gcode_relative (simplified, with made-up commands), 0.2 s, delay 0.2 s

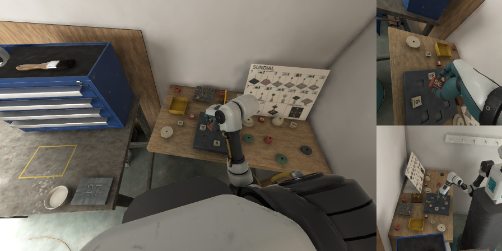R 381 -218 168, -2 -6 -100, 91 41 -4, 15, tips 16 25 124, 16 66 125, 7 45 63, -10 43 56, -22 42 51. Base. Camera 62 -21 679, 55 -14 -82, -25 -97 0

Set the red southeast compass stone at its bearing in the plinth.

G91 G1 X-21.2 Y-6.6 Z-15.0 A-0.9 B1.1 C-6.7 S0.6
